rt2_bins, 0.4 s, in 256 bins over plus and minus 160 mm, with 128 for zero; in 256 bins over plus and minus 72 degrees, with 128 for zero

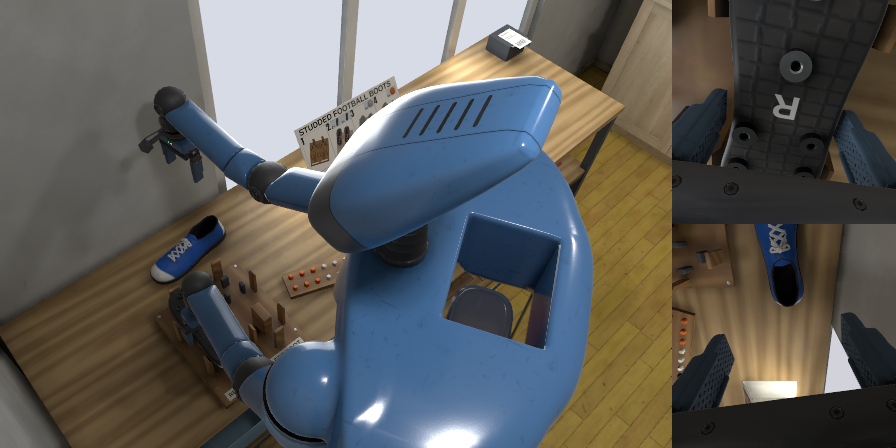R 679 -429 1155, 0 0 -100, 94 -34 0, 94. L 504 -128 905, 7 -4 -100, 48 87 0, 94. Base. Camera -26 536 2388, 17 -59 -79, -95 -32 4

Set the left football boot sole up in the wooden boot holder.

0 128 128 128 128 128 128 0 129 131 182 125 125 127 0 128 128 128
